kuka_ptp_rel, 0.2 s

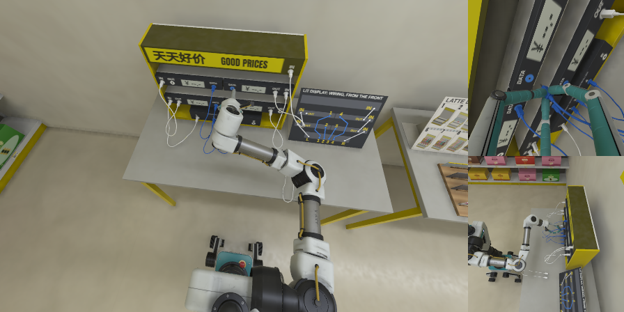R joints 87 9 -69 99 27 -94 -102, 767 102 299, 83 9 -55, -56 12 -82, 5, tips 0 -5 198, 10 5 199, -10 5 199. Torso joints 256. Base. Camera 148 5 960, 45 6 -89, 14 -99 0

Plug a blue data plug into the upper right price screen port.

PTP_REL {A1 0.76, A2 -0.94, A3 -0.08, A4 -2.94, A5 0.33, A6 1.60, A7 -0.81}
GRIP(12.4)
SET_thumb({thumb_x 0.0, thumb_y -1.4, thumb_z 0.2})
SET_index({index_x -1.0, index_y 0.3, index_z -0.9})
